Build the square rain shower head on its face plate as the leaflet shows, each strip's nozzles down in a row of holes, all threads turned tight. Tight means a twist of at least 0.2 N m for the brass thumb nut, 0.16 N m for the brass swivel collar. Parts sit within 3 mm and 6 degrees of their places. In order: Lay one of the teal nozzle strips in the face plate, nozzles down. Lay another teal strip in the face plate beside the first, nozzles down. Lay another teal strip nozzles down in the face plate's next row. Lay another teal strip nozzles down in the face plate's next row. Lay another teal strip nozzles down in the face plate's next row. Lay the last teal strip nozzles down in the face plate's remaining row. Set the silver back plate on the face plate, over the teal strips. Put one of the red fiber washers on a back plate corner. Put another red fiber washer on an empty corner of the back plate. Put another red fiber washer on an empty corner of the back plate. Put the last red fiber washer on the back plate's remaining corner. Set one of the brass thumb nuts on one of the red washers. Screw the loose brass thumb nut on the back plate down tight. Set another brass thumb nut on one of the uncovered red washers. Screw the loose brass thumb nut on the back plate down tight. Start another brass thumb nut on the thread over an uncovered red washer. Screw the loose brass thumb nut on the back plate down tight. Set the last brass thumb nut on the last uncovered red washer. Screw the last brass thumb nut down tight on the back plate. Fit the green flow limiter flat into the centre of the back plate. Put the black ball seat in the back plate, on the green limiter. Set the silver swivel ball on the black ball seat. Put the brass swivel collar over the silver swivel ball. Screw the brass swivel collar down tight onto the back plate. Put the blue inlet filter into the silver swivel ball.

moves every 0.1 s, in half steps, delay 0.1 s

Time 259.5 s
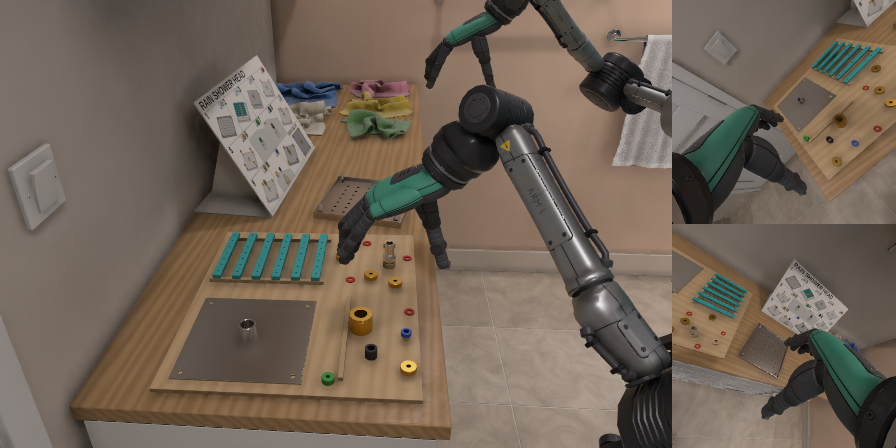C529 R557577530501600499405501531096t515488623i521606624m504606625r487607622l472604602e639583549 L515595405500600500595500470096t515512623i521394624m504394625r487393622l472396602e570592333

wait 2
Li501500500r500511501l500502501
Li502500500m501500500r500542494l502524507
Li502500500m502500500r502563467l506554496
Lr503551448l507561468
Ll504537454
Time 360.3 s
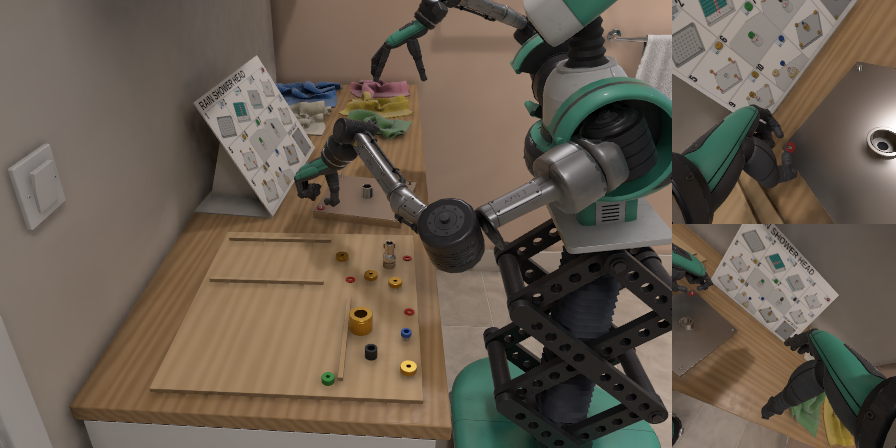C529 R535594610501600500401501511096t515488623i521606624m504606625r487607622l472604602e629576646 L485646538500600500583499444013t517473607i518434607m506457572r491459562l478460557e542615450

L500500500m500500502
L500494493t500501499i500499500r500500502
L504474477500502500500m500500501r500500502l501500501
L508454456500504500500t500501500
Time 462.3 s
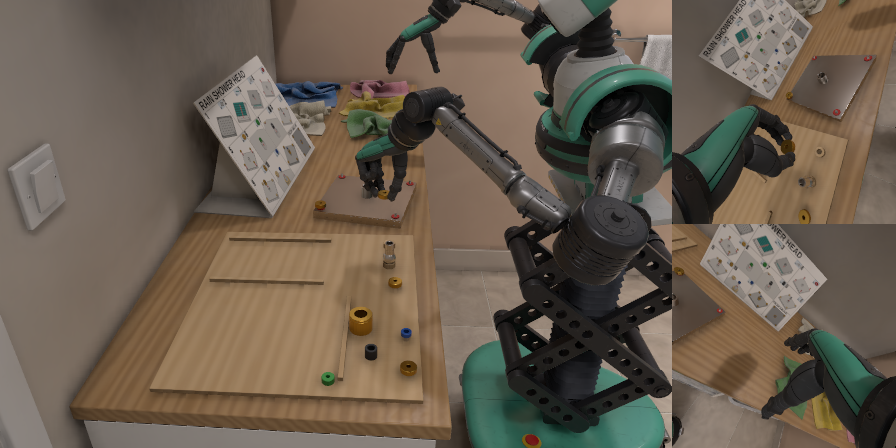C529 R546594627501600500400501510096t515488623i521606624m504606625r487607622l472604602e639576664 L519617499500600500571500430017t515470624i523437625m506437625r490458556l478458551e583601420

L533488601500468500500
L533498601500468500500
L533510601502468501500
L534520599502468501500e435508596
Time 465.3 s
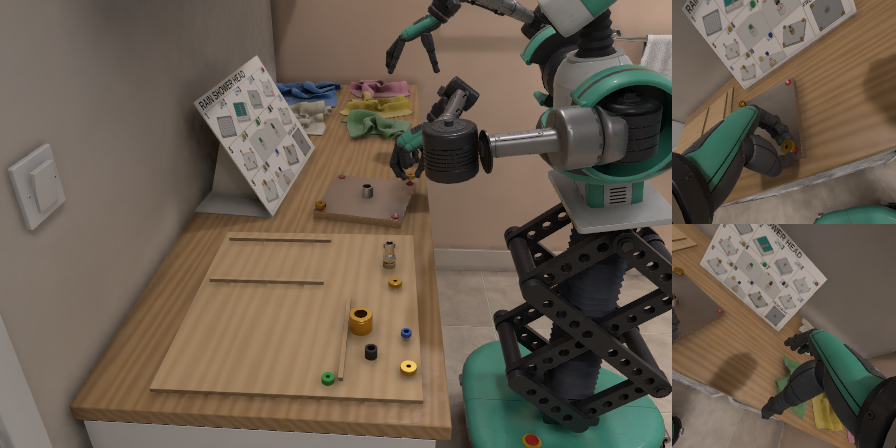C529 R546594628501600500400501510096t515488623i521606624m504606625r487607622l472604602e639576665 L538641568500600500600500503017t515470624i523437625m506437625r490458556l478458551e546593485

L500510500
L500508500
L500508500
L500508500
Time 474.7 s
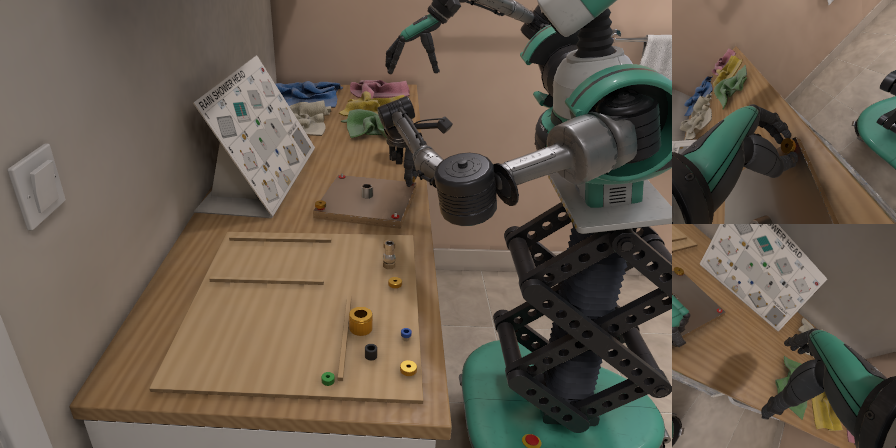C529 R546594628501600500400501510096t515488623i521606624m504606625r487607622l472604602e639576664 L538644568500600499480499402023t519472624i523434625m505434624r490460561l479460555e550602465

L504496500500404500500e514538488
L502498504500400500500r500500502l500500502
L501500503500394500500t499501500r500500502
L499498502500390500500t499501500r500500502l500500502
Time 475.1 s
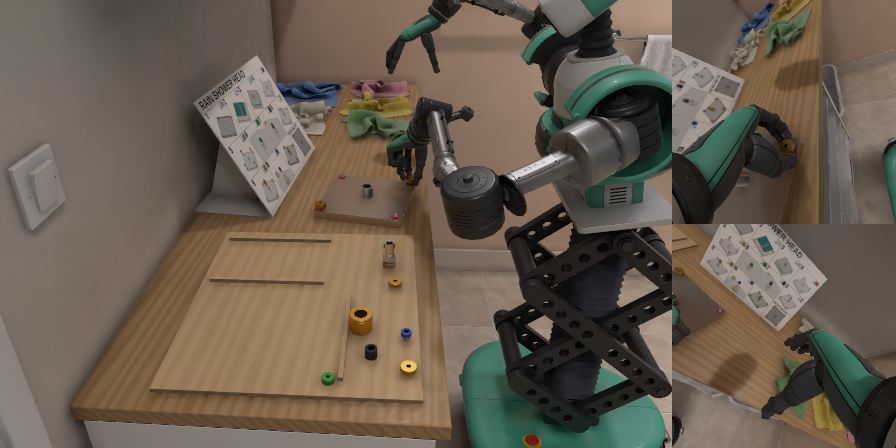C529 R546594627501600500400501510096t515488623i521606624m504606625r487607622l472604602e639576664 L538644568501600500560499420025t517473624i524433625m506433625r490460564l479460557e552608464

L499500502499390502500t498499500i500502500m500502500r500500503l500501502e489510577
L501500503497390501500t499498500m500501500
L500498500497394501500t500486497i499507498m500507498r500499499l500500499e492500598
L502500501497464501500t502473491i498513496m499513495r500500497l501500498
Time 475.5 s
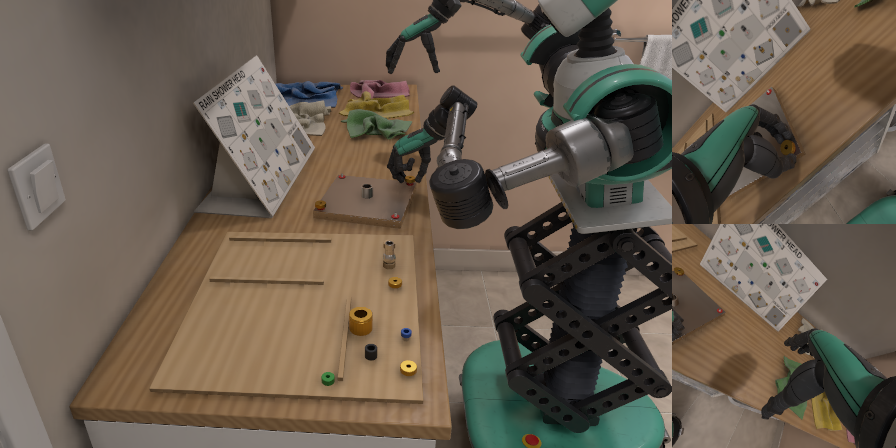C529 R546594628501600500400501510096t515488623i521606624m504606625r487607622l472604602e639576665 L538644568501600501599499489020t515471624i523436625m506435625r490460566l479461559e550610481

L500500500496552502500t504467486i498516494m499515493l501500497e495478455
L499500497499598502500t504476491i499510497m500510496r500500497l501499497
L500500496500610500500r500500497
L499500497500610500500t501480493i499508497m500508497r500500497l500500498
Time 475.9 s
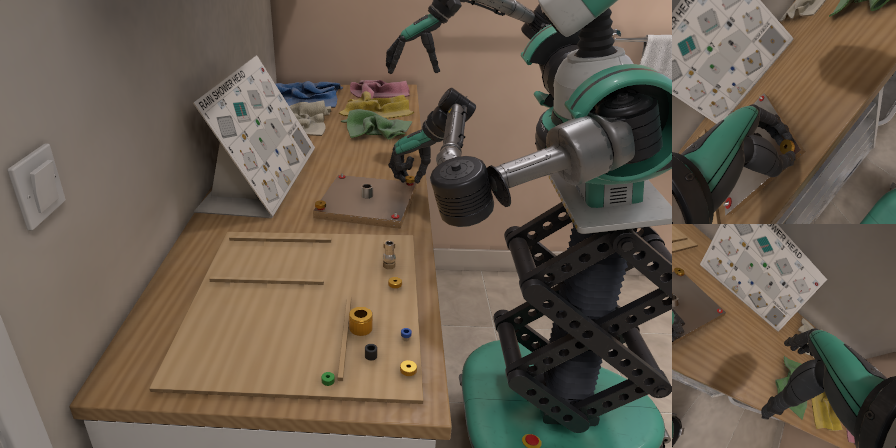C529 R546594627500600500400501510096t515488623i521606624m504606625r487607622l472604602e639576664 L538644568500600500584500446016t516469624i524438625m506437624r490460562l479461556e549607472

L500500500500608500500t500484495i498508498m500507498r500500497l500500498e507478446
L500500500500606500500t499487496i499506498m500506498l500500498
L498500499501602498500t499489497m500505499r500499497l500499498
L498500499503602499500t500494498i500503499m500503499r500500499l500500499
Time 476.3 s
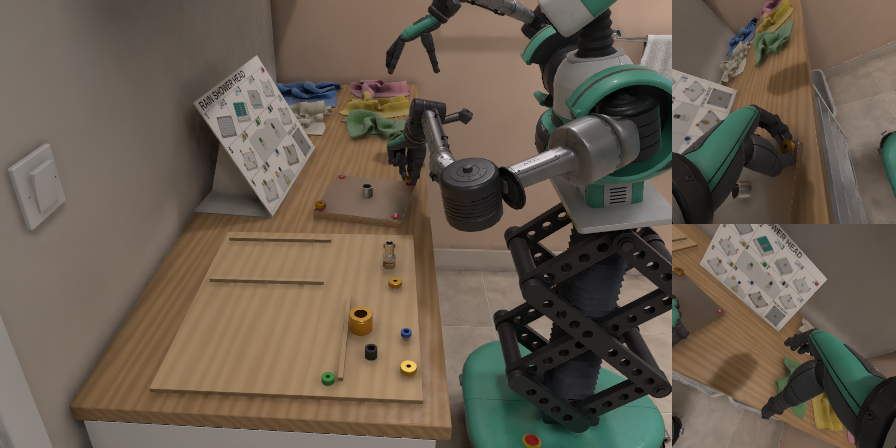C529 R546594627501600500400501510096t515488623i521606624m504606625r487607622l472604602e639576664 L538644568499600499511499401017t516469624i524437625m506437625r491460559l479460553e551602461

L497500501503604499500t501500500i500501500m500501500r500500501l500500501
L499498502501566498500t500501500i500499500m500499500
L500500500501486498500t500501500i500499500m500498500
L501500498500426500500t499501500i500498500m500497500
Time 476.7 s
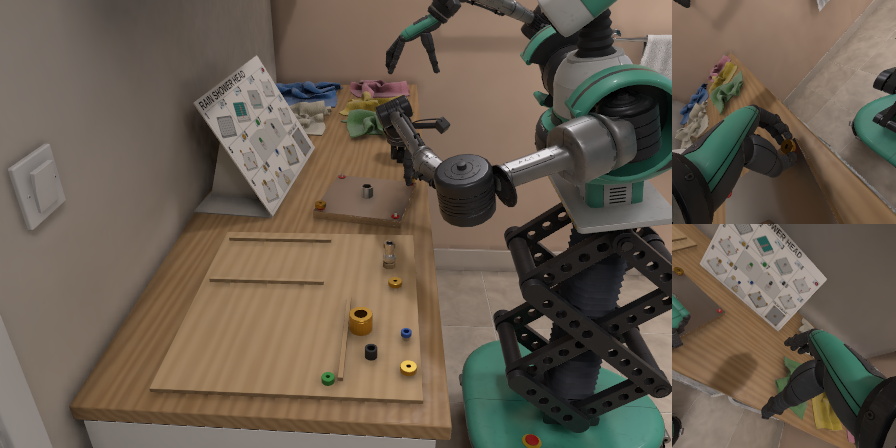C529 R546594628501600500400501510096t515488623i521606624m504606625r487607622l472604602e639576664 L538644568500600500468500405020t517471624i524436625m506436625r491460559l479460554e550604466

L503498499500406500500i500498500e513516471
L504498500500400500500e516544493
L502500501500394500500t500501500r500500501l500501501
L499500502500392500500r500500502
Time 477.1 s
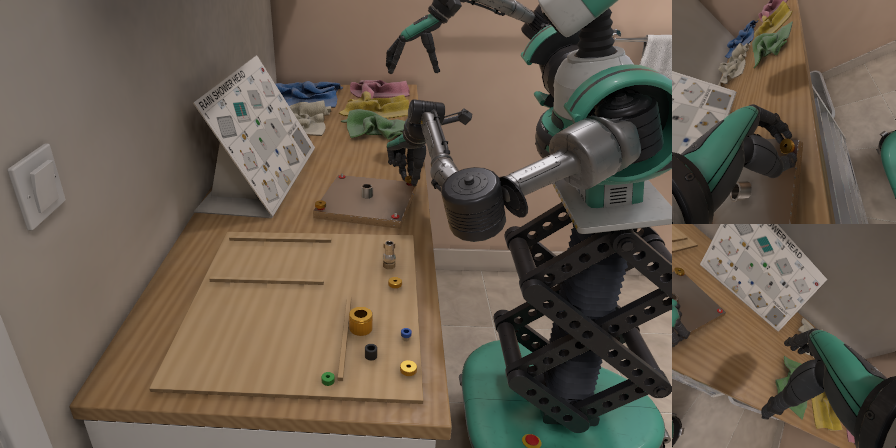C529 R546594627501600500400501510096t515488623i521606624m504606625r487607622l472604602e639576664 L538644567500600499547499412023t516472624i524434625m506433625r491460560l479460554e552609462

L499498502500390500500
L501500503500390500500t499498500i499501500m500502500r499500506l500500505e488508582
L501500503497390501500t499496499r499500505e488498598
L501500503497404501500t500484495i499507498m500507497r500499501l500499502e483468590
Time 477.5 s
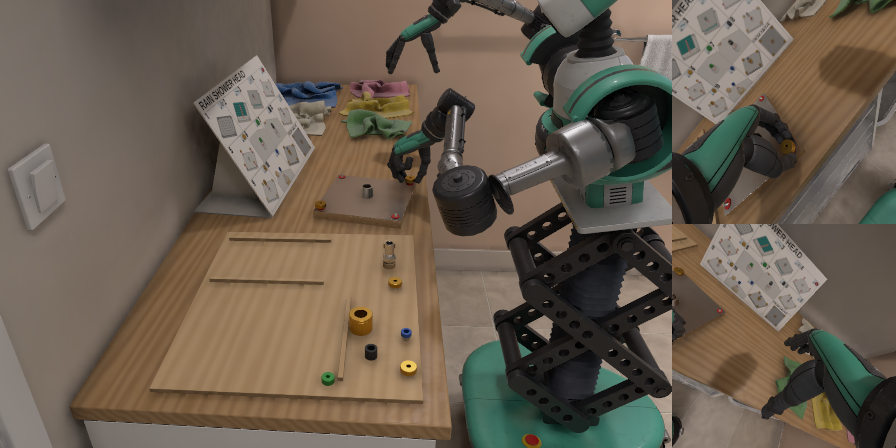C529 R546594627501600500400501510096t515488623i521606624m504606625r487607622l472604602e639576665 L538644568501600501597500474022t515472624i523435625m506435625r490460565l478461559e550611477

L502500501497480501500t503471489i498513496m499513494r500500497l501499498e482450517
L499500497497564501500t504469488i498514496m499514494r500500497
L498498496498602499500t505471488i498511496r500500497l501499498
L499498497500610500500i499512496r500500497l500500498
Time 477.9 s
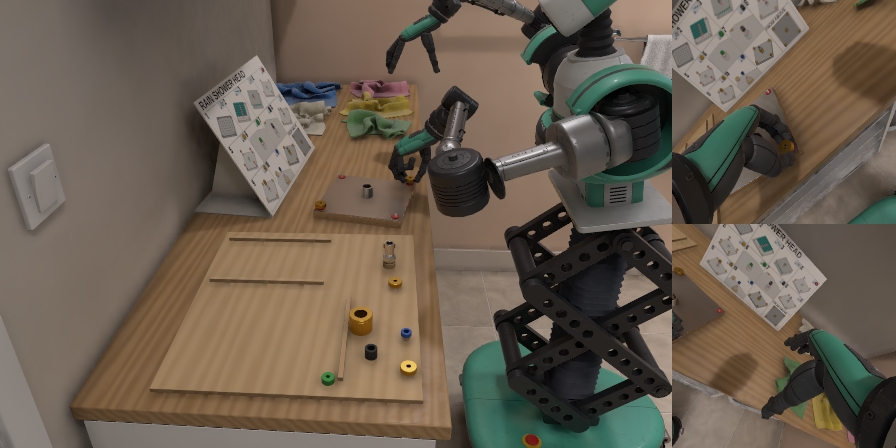C529 R546594627501600500400501510096t515488623i521606624m504606625r487607622l472604602e639576664 L539644568500600500587500452016t516468623i523437625m505437624r490460562l479460556e549604471

L498500499500610500500t502475490i499511496m500511495l500500498
L498500499500608500500t499480493i499510497m500509497r500500497l500500498
L498498499502602501500t499483494i498508497m501508497l500499498
L498498499503598499500t498486495i499506498m501506498
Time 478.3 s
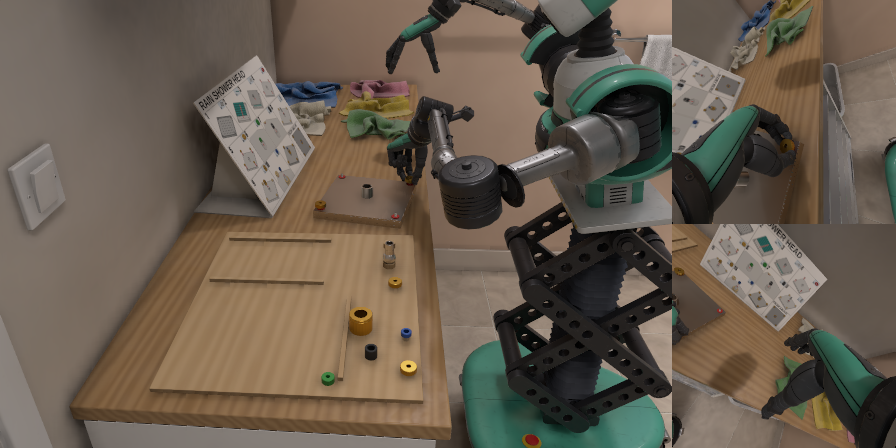C529 R546594627501600500400501510096t515488623i521606624m504606625r487607622l472604602e639576664 L538644568500600499535499406016t517468623i524437625m505437624r490460559l479460554e550602461

L497500501501598498500t500493498i500503499m500503499
L497500501501600498500t501500500i500501500m499501500r500500501l500501501
L499498502503564499500t501501500i500499500m499500499
L501498503503486499500t500501500i500499500m500499500
